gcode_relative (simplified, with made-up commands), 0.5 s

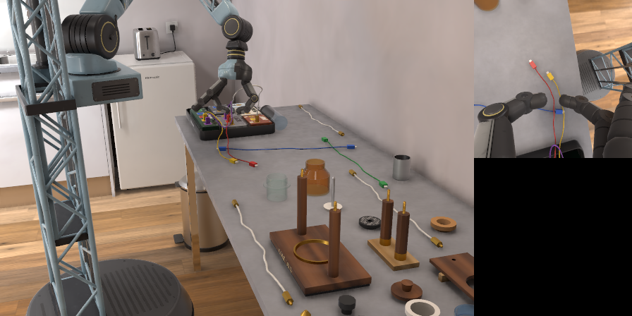R 468 -133 160, -22 -25 -94, -90 44 9, 20, tips 0 -22 158, 30 124 157, 0 21 160, -30 125 157. Base. Camera -250 -1659 599, 41 85 -33, 90 -44 -3

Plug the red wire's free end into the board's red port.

G91 G1 X4.9 Y-62.2 Z-68.9 A-7.0 B3.3 C25.2 S20.0
